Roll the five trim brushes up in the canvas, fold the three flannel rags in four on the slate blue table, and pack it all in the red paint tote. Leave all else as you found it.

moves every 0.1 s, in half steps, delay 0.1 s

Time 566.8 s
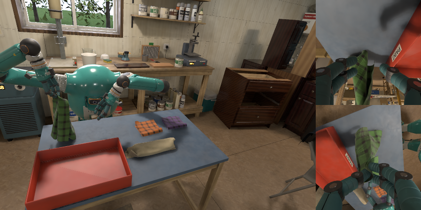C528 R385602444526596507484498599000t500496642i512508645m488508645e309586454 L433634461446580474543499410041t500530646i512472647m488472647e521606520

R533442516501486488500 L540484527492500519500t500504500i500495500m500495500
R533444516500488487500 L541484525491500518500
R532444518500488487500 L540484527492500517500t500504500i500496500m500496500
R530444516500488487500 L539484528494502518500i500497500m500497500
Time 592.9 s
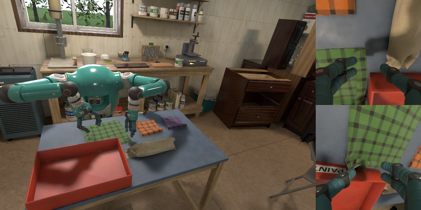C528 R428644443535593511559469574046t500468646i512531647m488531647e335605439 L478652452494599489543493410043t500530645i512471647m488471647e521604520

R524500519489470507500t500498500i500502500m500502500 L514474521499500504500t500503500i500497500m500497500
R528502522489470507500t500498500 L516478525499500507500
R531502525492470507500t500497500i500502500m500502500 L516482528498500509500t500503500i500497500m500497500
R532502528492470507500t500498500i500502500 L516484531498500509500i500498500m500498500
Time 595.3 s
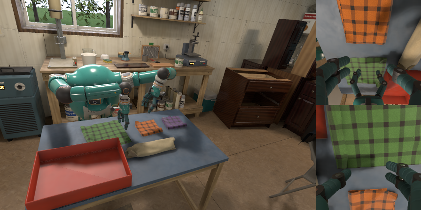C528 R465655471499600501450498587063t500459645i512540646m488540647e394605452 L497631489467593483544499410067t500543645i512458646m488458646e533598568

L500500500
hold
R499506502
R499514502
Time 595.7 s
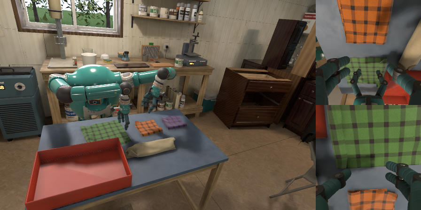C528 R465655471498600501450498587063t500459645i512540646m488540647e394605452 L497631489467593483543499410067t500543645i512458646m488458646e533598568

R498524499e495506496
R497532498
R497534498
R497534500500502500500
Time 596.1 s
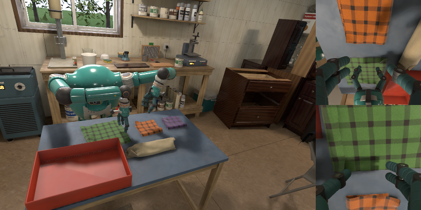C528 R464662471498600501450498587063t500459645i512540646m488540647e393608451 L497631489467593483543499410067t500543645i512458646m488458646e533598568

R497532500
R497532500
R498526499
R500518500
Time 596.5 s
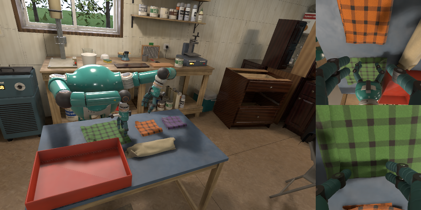C528 R464668471498600501451498587063t500459645i512540646m488540647e393612450 L497631489467593483543499410067t500543645i512458646m488458646e533598568

R500510500
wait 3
R500500500
R500502500
hold
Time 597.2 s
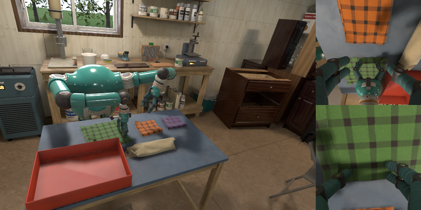C528 R464670471498600501451498587063t500459645i512540646m488540647e393612450 L497631489467593483543499410067t500543645i512458646m488458646e533598568

hold
hold
R500502500
hold
R500502500
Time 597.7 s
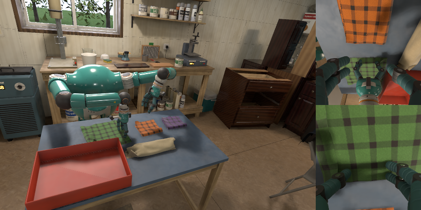C528 R464670471498600501451498587063t500459645i512540646m488540647e393613450 L497631489467593483543499410067t500543645i512458646m488458646e533598568

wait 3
R500502500
hold
hold
R500502500t500501500m500499500
Rt500505500i500496500m500496500
Rt500509499i500493499m500493499
Rt500512498i500491499m500491499
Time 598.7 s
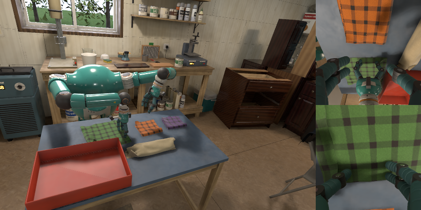C528 R464670471499600501451498587059t500461645i512538646m488538647e393613450 L497631489467593483543499410067t500543645i512458646m488458646e533598568

Rt500509499i500493500
R500502500i500495500m500495500
hold
Rt500499500i500499500m500499500
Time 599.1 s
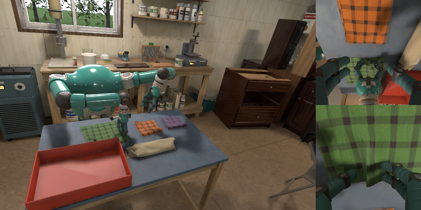C528 R464671471499600501451498587041t500471644i512530646m488530646e393613450 L497631489467593483543499410067t500543645i512458646m488458646e533598568

Rt500495501i500503501m500503501
Rt500493502i500505501m500505501
Rt500493502
Rt500494501i500504500m500505500
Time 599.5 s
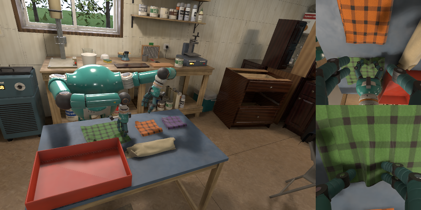C528 R464670471499600501451498587048t500467645i512533647m488533647e393613450 L497631489467593483543499410067t500543645i512458646m488458646e533598568

Rt500495500i500502500m500503500
Rt500495500
Rt500499500
Rt500506500i500496500m500496500
Rt500513498i500491499m500491499
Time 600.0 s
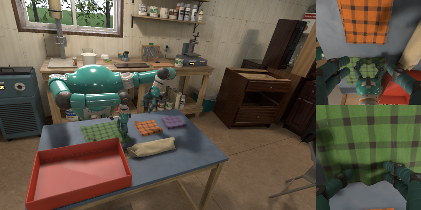C528 R464670471499600501451498587054t500464645i512535647m488535646e393613450 L497631489467593483543499410067t500543645i512458646m488458646e533598568

Rt500519496i500486497m500486498
Rt500516496i500487497m500487498
Rt500508499i500492499m500492499
Rt500487503i500509502m500509502
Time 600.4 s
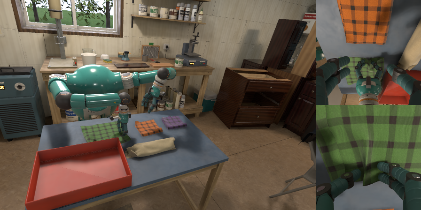C528 R464671471499600501451498587025t500481642i512522644m488524645e393613450 L497631489467593483543499410067t500543645i512458646m488458646e533598568

Rm500510502
Rm500510502
Rt500495501m500507501
Rt500497501m500506501
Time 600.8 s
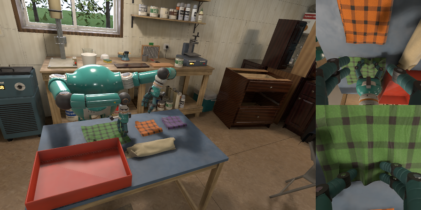C528 R464670471499600501451498587042t500470645i512529646m488528646e393613450 L497631489467593483543499410067t500543645i512458646m488458646e533598568

R500500500m500506501
hold
hold
Rm500502500
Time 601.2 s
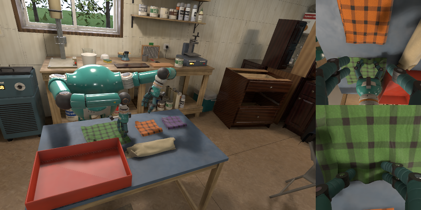C528 R464670471499600501451498587048t500467646i512531646m488533647e393613450 L497631489467593483543499410067t500543645i512458646m488458646e533598568

Rm500501500
Rm500500501
Rm500499500
R500500500
R500496500m500499500
R500488500t500503499i500499500m500498499
R500482500t500508498i500495499m500494499
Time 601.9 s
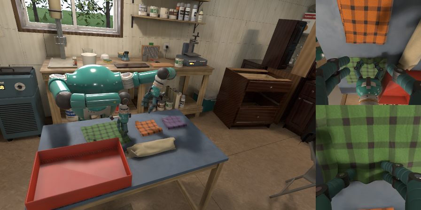C528 R464670471498600501451498587048t500467646i512531646m488533647e393613450 L497631489467593483543499410067t500543645i512458646m488458646e533598568

R499484502500502500500t500514497i500490498m500490498
R498488506503506500500t500500501i500500501m500499500
R497492508503506500500t500504500i500496500m500496500
R495496509t500497501i500500501m500499501
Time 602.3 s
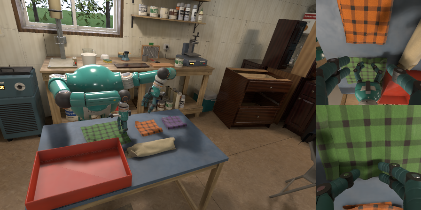C528 R463666472499600502453497588034t500475645i512526646m488527646e393611450 L497631489467593483543499410067t500543645i512458646m488458646e533598568

R495498509500502500500t500502500i500498500
R495500509t500509498i500493499m500494499
R495500506t500501500i500499500m500499500
R496502505t500506499i500494499m500494499
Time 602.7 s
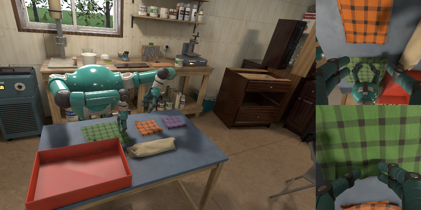C528 R462666474499600502454497589026t500480644i512522646m488523646e392611450 L497631489467593483543499410067t500543645i512458646m488458646e533598568

Rt500495502i500502501m500501501
hold
Rt500495501
Rm500501500
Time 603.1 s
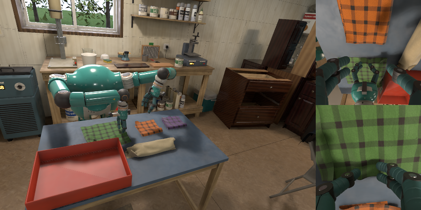C528 R462666474499600502454497589029t500476646i512522647m488523647e392611450 L497631489467593483543499410067t500543645i512458646m488458646e533598568

hold
R500502500
R500508500
R501514498
R501518498
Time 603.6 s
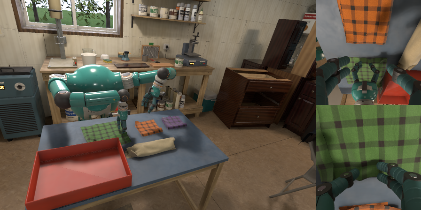C528 R462667474499600503454497589031t500475645i512523647m488524646e392611450 L497631489467593483543499410067t500543645i512458646m488458646e533598568

R500514500
hold
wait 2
R501502498
hold
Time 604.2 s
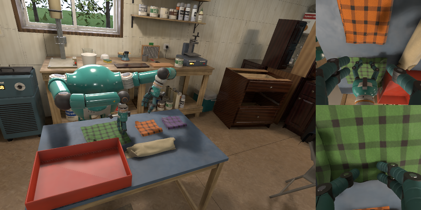C528 R462670474499600502454497589031t500475645i512523647m488524646e392613450 L497631489467593483543499410067t500543645i512458646m488458646e533598568

R500502500
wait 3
R500502500
hold
R500502500
hold
hold
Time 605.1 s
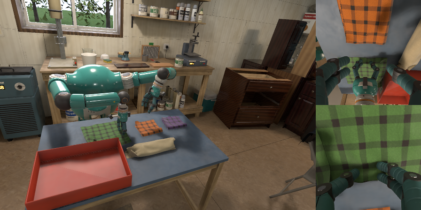C528 R462670474499600502454497589031t500475645i512523647m488524646e392613450 L497631489467593483543499410067t500543645i512458646m488458646e533598568

hold
R500502500
R500504500
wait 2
Rt500504499i500497499m500497499
R501504498t500513496i500490497m500491497
R502504497t500521492i500484494m500484495
R502502494t500520492i500483495m500484495
Rt500514494i500487496m500487496
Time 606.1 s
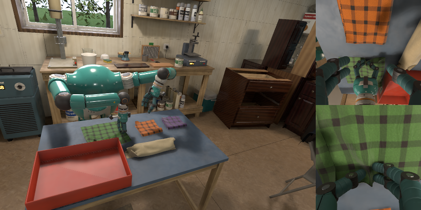C528 R462671473499600503454497589004t500491640i512512643m488513643e392614450 L497631489467593483543499410067t500543645i512458646m488458646e533598568

R502500497502500501500t500507498m500492498
Rt500504500i500495500m500495500
Rt500501501i500498500m500497500
Rt500499502i500499501m500499501
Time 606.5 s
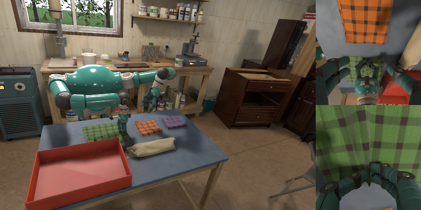C528 R463671473498600503454496589000t500492641i512508644m488510644e392614450 L497631489467593483543499410067t500543645i512458646m488458646e533598568

Rt500498502i500501501m500500501
Rt500497502m500501501
Rt500497502i500501501
Ri500502501m500502501
Rt500497501i500502501
Rt500497501m500502501
Rt500497502
Rt500497502i500501501m500502501
Rt500498501m500501501
Rt500502499i500497499m500497499
Rt500507497i500493497m500493498
Rt500514494i500488495m500488496
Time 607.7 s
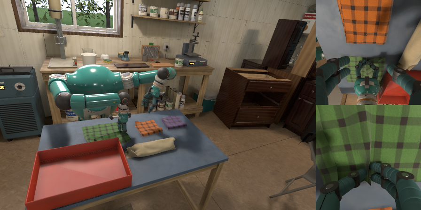C528 R463671473498600503454496589004t500489644i512510646m488511646e393614450 L497631489467593483543499410067t500543645i512458646m488458646e533598568

Rt500517491i500486494m500486494
hold
Rt500517491i500486494m500486494
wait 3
R498496499 L500496500498500503500
R498490499 L500492500498500506500
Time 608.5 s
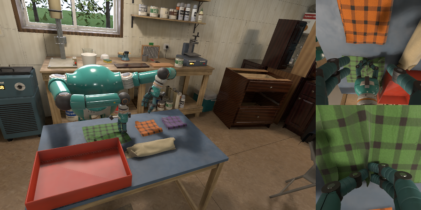C528 R463671473498600503454496589000t500492643i512507645m488508645e392614450 L497631489467593483543499410067t500543645i512458646m488458646e533598568

R500480500 L502488501497500510500
R498474499 L502486501494500513500
R496468499 L502484501494500513500
R496462499 L503482500494500513500
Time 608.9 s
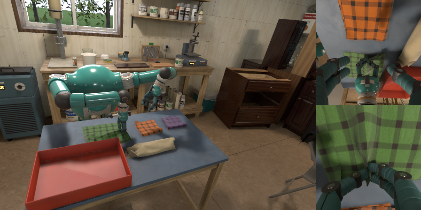C528 R462667473498600503454496589000t500492643i512506645m488508645e392612450 L497629489460590481543500410067t500543645i512458646m488458646e533598570

R491454498501498496500e482472494 L498480499493500512500
R485448496503496492500e472472488 L496478499494500513500
R482444496502496491500e467472487 L492480497494500513500
R482444496503496492500 L491484495494502513500
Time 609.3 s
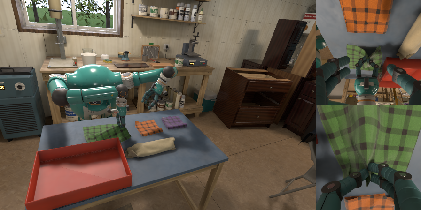C528 R461657472501600504453497588000t500492643i512506645m488508645e389607449 L497624489452584477543500410067t500543645i512458646m488458646e533597573

R482442496503496492500 L491488495494504513500
R482440496503496492500 L489490494494504513500
R482440496502496491500 L485486493496504515500
R481442498502496491500 L481484492496504515500
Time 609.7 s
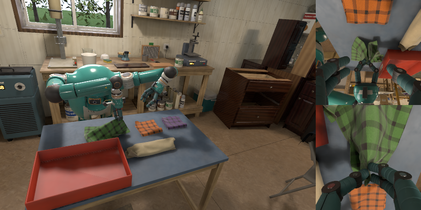C528 R456643471508599506450499587000t500493643i512506645m488508645e382601446 L494621488442577474541500409067t500543645i512458646m488458646e533598573

R480442497503496492500m500486494 L479484491493504515500
R481440495503496492500e474472497 L479482491493504515500
R482440494503496492500e471472498 L481482492496504515500
R481442492505496491500 L479482491496504515500
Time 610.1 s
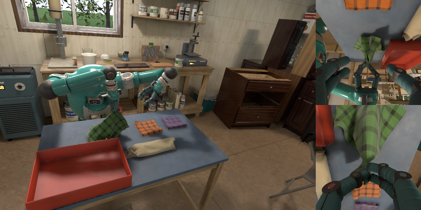C528 R453632470514599508448500585000t500493643i512506645m488507645e377597445 L490617486434570473539501408067t500543645i512458646m488458646e533598572

R479444491506496489500t500517491 L479482491494504513500
R479444491507494488500 L479484491494504513500
R479442491507494488500 L479484491494504513500
R479444488506494489500i500486493 L481482492494504513500
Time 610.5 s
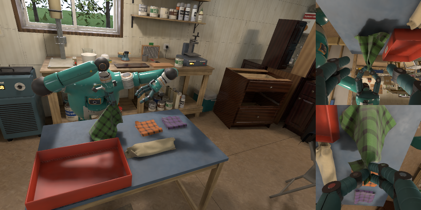C528 R448618468522597514444501583000t500493643i512506645m488507645e369592444 L485613484426561473535501406067t500543645i512458646m488458646e533599570

R479444488506494489500 L481482492496504515500
R480444489506494489500e472482500 L479482491496504515500
R480444489507496488500 L479484491493504515500
R479442488507496488500 L479484491493504515500
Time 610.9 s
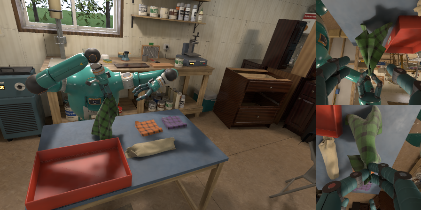C528 R444605466529594519441502581000t500493643i512506645m488508645e364589444 L480608482419552473532501405067t500543645i512458646m488458646e534600568

R479444488506494489500 L479482491496504515500
R479444491506494489500 L479482491496504515500
R477444490506494489500 L482484491494504513500
R480444489504494488500 L481484492494504513500
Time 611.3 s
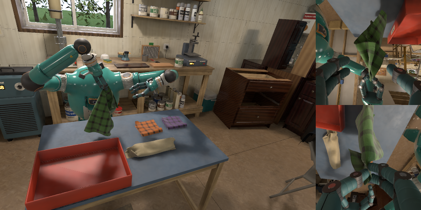C528 R440594464536590524439503579000t500493643i512506645m488508645e361587444 L476605480414543474530501404067t500543645i512458646m488458646e534601566

R483454492505496491500 L482486494496504512500
R489468494505498494500 L488490496497502508500
R495484496502498497500 L495494496
R498496499 L498498499499500502500
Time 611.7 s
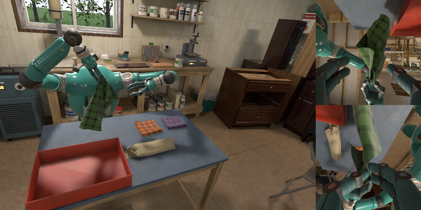C528 R437584462541587529436505577000t500493643i512506645m488508645e359585444 L473602479410535475527500404067t500543645i512458646m488458646e534602564

hold
hold
hold
hold
